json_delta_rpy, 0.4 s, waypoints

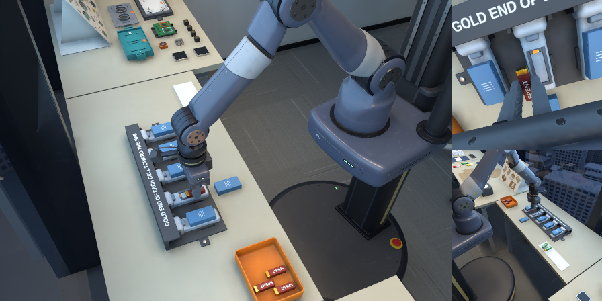R 548 -80 65, 0 0 -100, -20 -98 0, 15. Base. Camera 863 532 933, -38 -57 -73, -83 55 0

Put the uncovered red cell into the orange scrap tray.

{"arm": {"position": {"x": -8.3, "y": 142.0, "z": 6.4}, "rotation": {"roll": 0.0, "pitch": 0.0, "yaw": 0.1}, "grip": 0.09}, "base": {"forward": 0.1, "left": 0.1, "turn_left": 0.0}}
